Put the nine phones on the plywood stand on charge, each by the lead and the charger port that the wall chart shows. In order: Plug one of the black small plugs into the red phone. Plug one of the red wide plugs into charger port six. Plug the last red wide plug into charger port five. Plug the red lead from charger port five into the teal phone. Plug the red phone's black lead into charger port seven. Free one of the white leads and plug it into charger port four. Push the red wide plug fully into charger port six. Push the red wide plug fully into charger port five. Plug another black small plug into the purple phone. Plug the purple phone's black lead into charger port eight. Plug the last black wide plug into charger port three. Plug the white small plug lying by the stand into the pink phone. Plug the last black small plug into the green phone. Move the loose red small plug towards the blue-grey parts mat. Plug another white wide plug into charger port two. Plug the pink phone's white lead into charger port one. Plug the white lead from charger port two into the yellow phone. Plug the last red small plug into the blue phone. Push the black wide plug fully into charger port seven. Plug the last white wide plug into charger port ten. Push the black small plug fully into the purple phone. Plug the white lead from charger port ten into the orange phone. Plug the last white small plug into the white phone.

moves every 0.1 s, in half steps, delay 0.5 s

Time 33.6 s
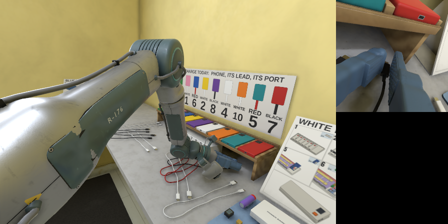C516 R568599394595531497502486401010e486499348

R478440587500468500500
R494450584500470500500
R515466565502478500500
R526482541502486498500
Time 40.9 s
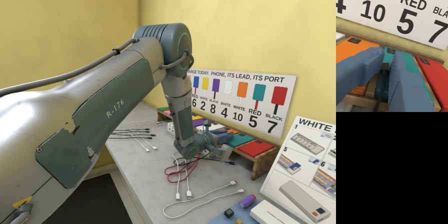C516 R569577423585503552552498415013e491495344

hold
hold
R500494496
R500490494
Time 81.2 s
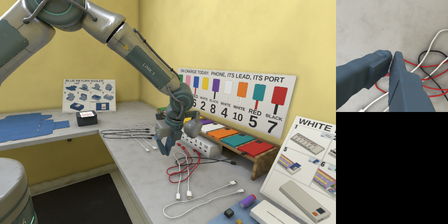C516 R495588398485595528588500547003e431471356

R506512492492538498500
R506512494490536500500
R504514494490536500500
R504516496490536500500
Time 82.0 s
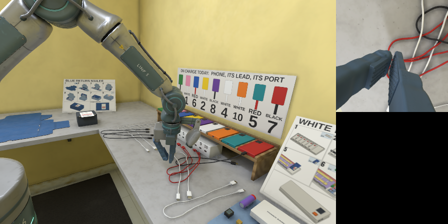C516 R499594394500598519600501495003e429469357

R502518504496514500500
hold
hold
hold
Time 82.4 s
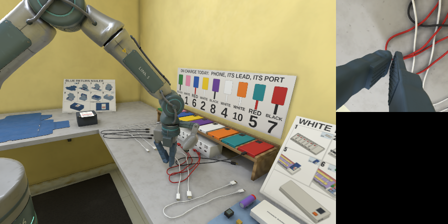C516 R500598394503599512595500469003e430471360

R504512506
R507526512
R506530510
R500522502
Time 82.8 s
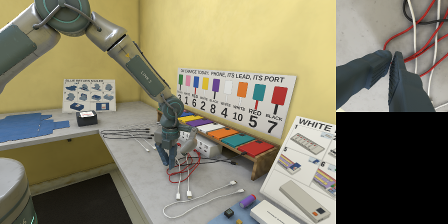C516 R500601395504599509592500460003e431473362

R498514498
R496512498
R498506498
hold
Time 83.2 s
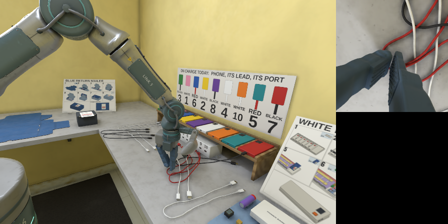C516 R501605396504600509592500460003e433475363

hold
R474500495
R450496492
R432496491
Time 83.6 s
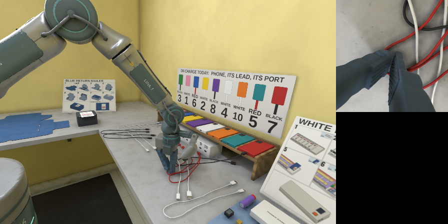C516 R501608396504599509592500460003e435478364

R434496493
R438496495
R440496497
R440496503
R440498507
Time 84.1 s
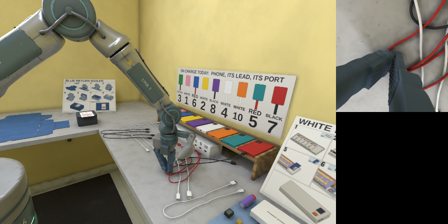C516 R497608396504600509592500460003e433475364

R439498511
R441498516
R443496522
R445498526
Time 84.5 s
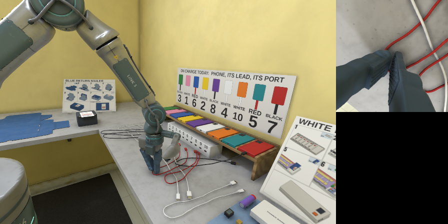C516 R484607395505599509592499460003e426469364

R445498528
R447498524
R465496515
R486496505
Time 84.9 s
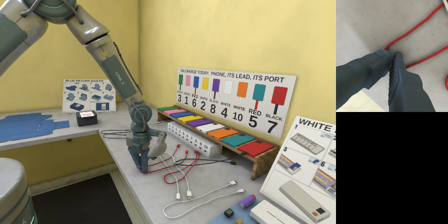C516 R472607397505599509592499460003e421465366

R498498500
hold
hold
hold
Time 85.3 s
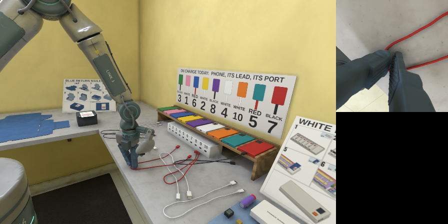C516 R461607403505599509592499460003e415463369

R472496497
R446496496
R430496495
R432498497
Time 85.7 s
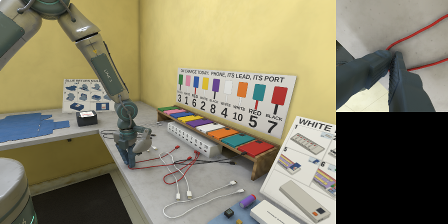C516 R459608403504600509592500460003e415462370

R434498501
R434498507
R435498515
R439498523
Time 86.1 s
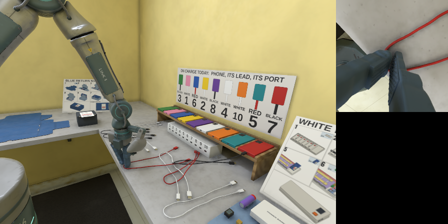C516 R452607403504599509592500460003e412461370

R447498534
R452496544
R458498550
R462498552
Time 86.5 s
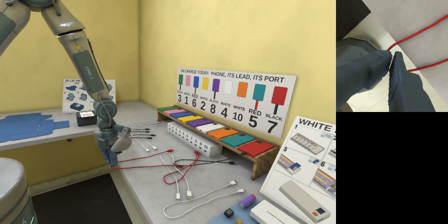C516 R439607404505599509592499460003e406457372

R464498556
R466496555
R477496533
R489498512
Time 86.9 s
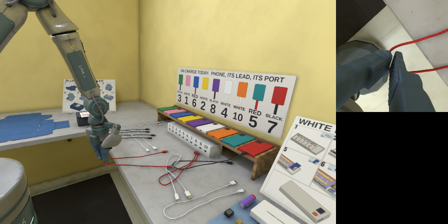C516 R428607412505600509592499460003e400456376

hold
hold
R496496502500498500500
R487496519500488500500
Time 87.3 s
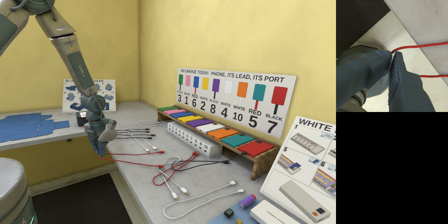C516 R421607423504600509592499460003e395458382

R478498539500476500500
R474498551500468500500
R476498553502468500500
R483498561502468500500
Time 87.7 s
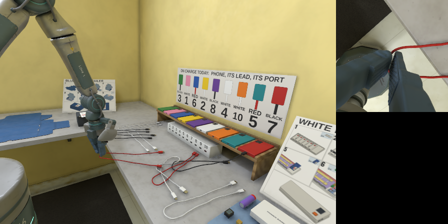C516 R420608424504600509592500460003e394458383

R493498566502470502500
R500496546500480502500
hold
hold
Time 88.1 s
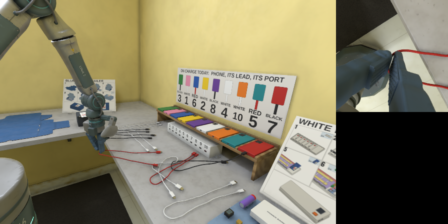C516 R416607432503600509597499477003e392459387

hold
hold
hold
hold
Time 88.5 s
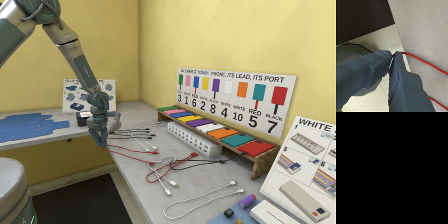C516 R415608443500600509600500494003e391462392

R500498498
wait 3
R508494492
R516490489
R515476489
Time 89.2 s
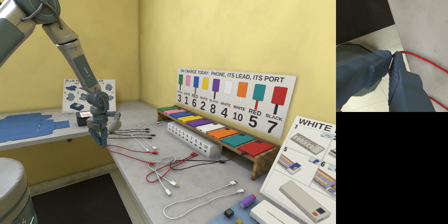C516 R415608443500600510600500494003e391462392

R504464494
R500454498
R498454500
R500468500
hold
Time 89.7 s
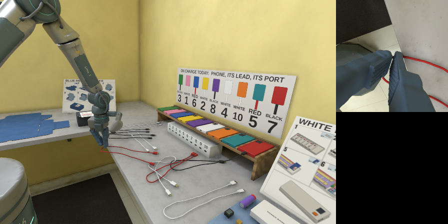C516 R418607441500600510600500494003e392462391

hold
hold
R498472496500500498527
R498444496
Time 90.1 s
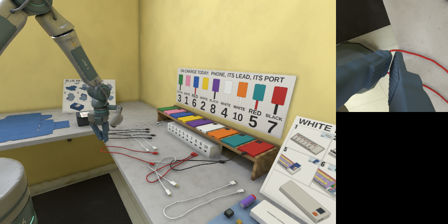C516 R418598441500600510600500494003e390458386

R498418498
R498410500
R498404500
R498412498
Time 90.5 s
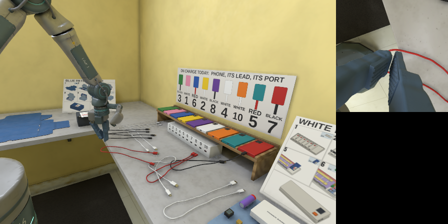C516 R418597441500600510600500494003e390457385

R500442498
hold
hold
hold
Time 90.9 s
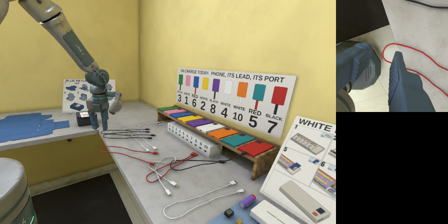C516 R418581441501599510600499494030e384451377

hold
B504496500
B510490500
B518482500
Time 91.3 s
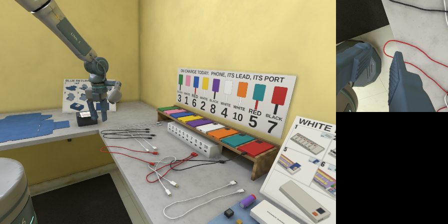C516 R418571441501600510600500494030e381448371

B525474500
B532467501
B538461501
B542457500
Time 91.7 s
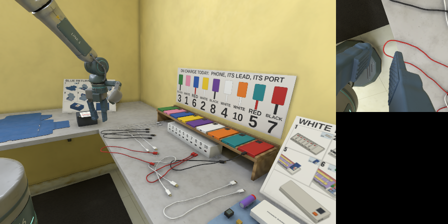C516 R419572441501600510600500494030e381448370

B546453500
B548451500
B550449501
B550449501
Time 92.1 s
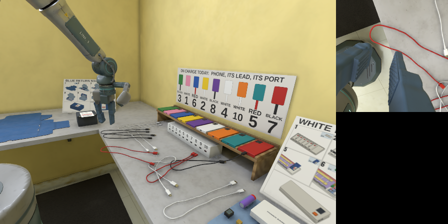C516 R432572431501600510600500494030e393448362

B548451501
B545454500
B542457500
B537462500
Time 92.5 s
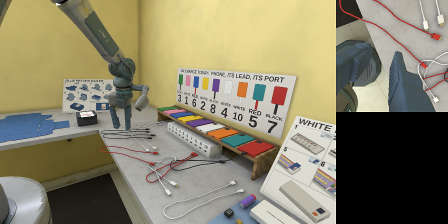C516 R454572416501600510600500494030e414448347

B531468500
B524475500
B517483500
B509491500
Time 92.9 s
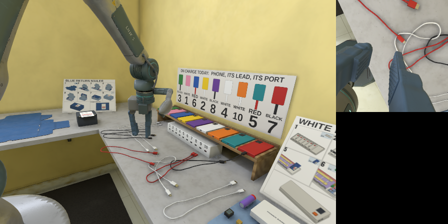C516 R477572400501600510600500495030e437448331

hold
hold
hold
hold
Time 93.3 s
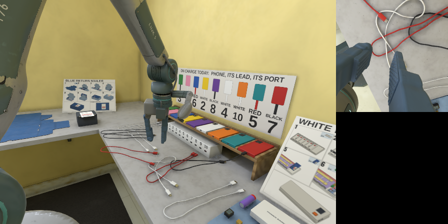C516 R491572390501600510600500495030e453448320

hold
hold
hold
R489502514508506500510
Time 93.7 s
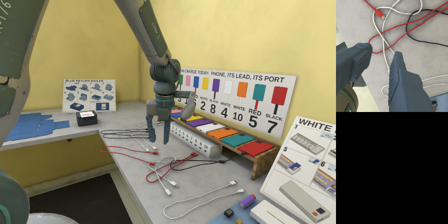C516 R492572389501600510600500495030e456448318

R483508527516512503500
R479510531522516503500
R483508525526518503500
R485506523526520501500
R485504523526522499500
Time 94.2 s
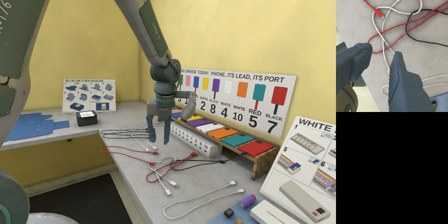C516 R492572389501600510600500495030e456448318

R485504527526524499500
R485506527524524497500
R487506527522524495500
R485506529522524493500
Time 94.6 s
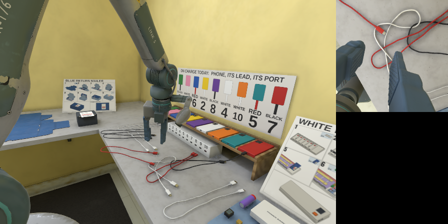C516 R489574395501597523599503484040e455447318

R485506529522526489500
R483508531521528485500
R480506535521530483500
R480508537517530481500
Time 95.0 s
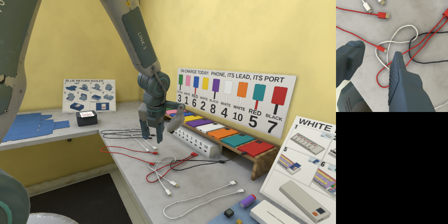C516 R487576401507592539595507469040e453447318

R482508535515528479500
R485508531511528476500
R487506529511528476500
R487506527509528474500
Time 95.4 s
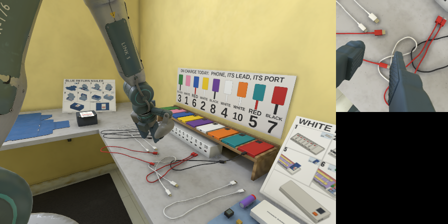C516 R484578407522584550588506452040e450448321

R487506525507528474500
R485506523505528476500
R487506521505530476500
R487506521505530476500
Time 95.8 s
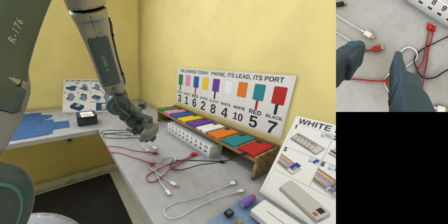C516 R481580414544574551576500435040e444452332

R489508520505530478500
R489508518505532478500
R491508514505534480500
R489510514505534482500
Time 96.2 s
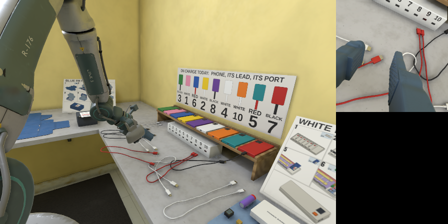C516 R478582420566562543560491421040e436460344

R493512512505534484500
R494514508505536486500
R498516504505536488500
R498518502504536490500
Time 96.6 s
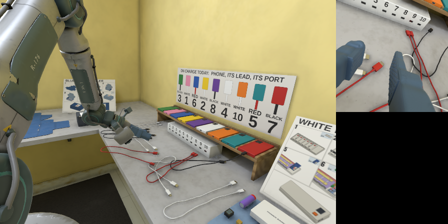C516 R476584424583549528539486409040e428472357

R500518500504536492500
R500518496504538494500
R502518492502538496500
R504520490502536498500
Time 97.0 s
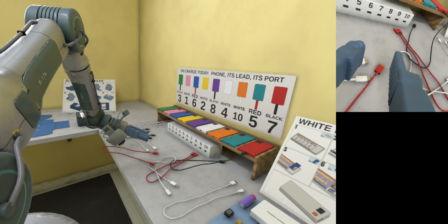C516 R474587427592539506513486402040e423486367

R506526490502530500500
R506528490502524500500
R504518492
R500504496500504500500
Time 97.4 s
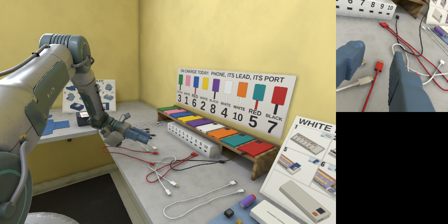C516 R474591427592534482485488402040e423500375

hold
hold
R520504493500500500480
R542510490
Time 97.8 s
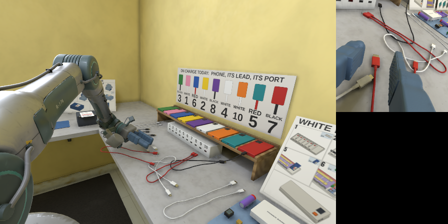C516 R475597426586534462464489407040e426512380

R557514486
R551514488
R530516491502498500500
R510514496
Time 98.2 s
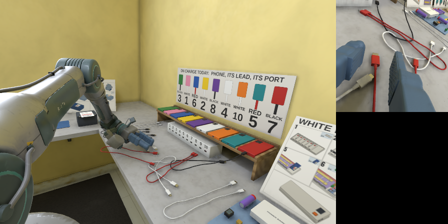C516 R475598426585534461462489408040e427513380

R498510498
hold
R496500492
R495500486
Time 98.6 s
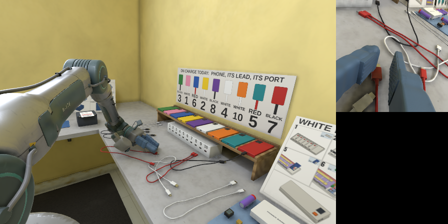C516 R485601424585534460462489408020e432514380

R482500491
R472500501
R476502505
R490502504
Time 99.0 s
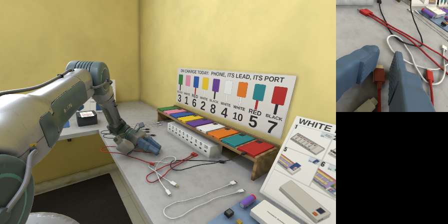C516 R486603424586534461462490408020e433515381

R500504498
R500504498
hold
hold
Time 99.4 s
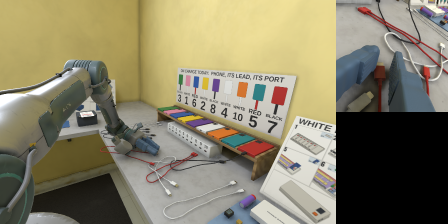C516 R484604423586534461462490408020e431515381

R498502498500514500500
R498500498500524500497
R500504498498520500500
R502508498498508502494
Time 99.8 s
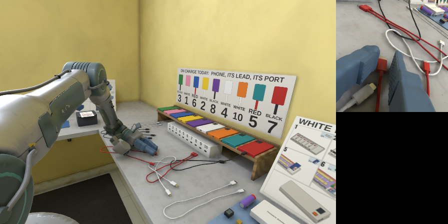C516 R482604424586534461462490408019e431516381

hold
hold
R500500494498500500497
R500492494
